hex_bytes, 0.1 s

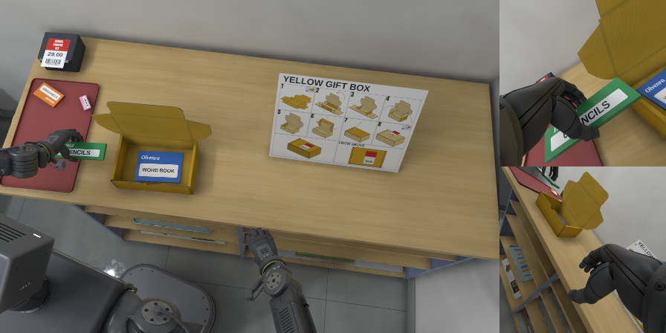R 19 1165 204, -8 98 19, -37 -21 91, 44, tips 12 11 104, 17 67 106, 3 68 106, -11 68 102, -24 69 91. L -509 1173 503, 23 97 6, -11 9 -99, 48, tips 12 -4 104, 18 -64 105, 4 -64 105, -10 -64 102, -23 -60 92. Base. Camera 1303, 0 93 35, 100 0 0

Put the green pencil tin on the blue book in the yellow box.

80080080080080080074980080080080080080080080080080080080080080080091A8168598138297FA97D800800800800800800800800800800800800800800800800800800
